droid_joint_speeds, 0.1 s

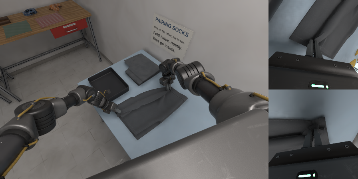R joints 53 19 -13 9 -31 -72 7, 563 -468 826, -25 -18 -95, 22 -97 12, 8. L joints 60 0 -103 46 -44 15 93, 507 -52 828, -14 -52 -84, -65 -59 48, 4. Torso joints 906. Base. Head -20 54. Camera 119 -25 1593, 55 -20 -81, -34 -94 0

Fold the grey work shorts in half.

[0.26, -0.02, -0.42, -0.47, -0.34, 0.51, 0.38, 0.95, 0.02, 0.08, 0.05, 0.18, 0.01, -0.16, 0.06, 0.98, 0.003, 0.000, 0.000, 0.00, 0.00, 0.00]
